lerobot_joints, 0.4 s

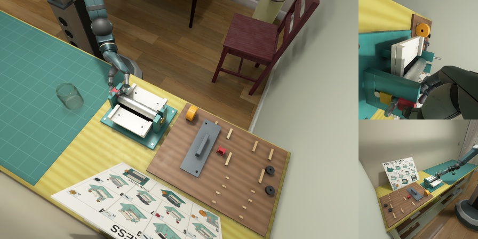R joints 41 45 97 -27 -67, 583 -488 123, 11 -83 -55, 99 11 3, 23, tips 23 34 124, 23 73 127, 4 73 125. Torso joints 694. Base. Camera 971 -805 790, -14 44 -89, 88 46 9
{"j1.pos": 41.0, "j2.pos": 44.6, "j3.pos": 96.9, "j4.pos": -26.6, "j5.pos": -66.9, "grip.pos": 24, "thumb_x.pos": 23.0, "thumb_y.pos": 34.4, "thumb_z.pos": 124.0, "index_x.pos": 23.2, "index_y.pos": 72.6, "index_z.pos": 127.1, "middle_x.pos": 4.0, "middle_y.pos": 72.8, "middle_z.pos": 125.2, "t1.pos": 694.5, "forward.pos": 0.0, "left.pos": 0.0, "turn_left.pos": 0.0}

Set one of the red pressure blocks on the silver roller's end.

{"j1.pos": 41.0, "j2.pos": 44.6, "j3.pos": 96.8, "j4.pos": -26.6, "j5.pos": -66.9, "grip.pos": 35, "thumb_x.pos": 29.1, "thumb_y.pos": 25.4, "thumb_z.pos": 124.0, "index_x.pos": 21.2, "index_y.pos": 75.6, "index_z.pos": 126.1, "middle_x.pos": 4.0, "middle_y.pos": 73.0, "middle_z.pos": 125.2, "t1.pos": 694.4, "forward.pos": 0.0, "left.pos": 0.0, "turn_left.pos": 0.0}
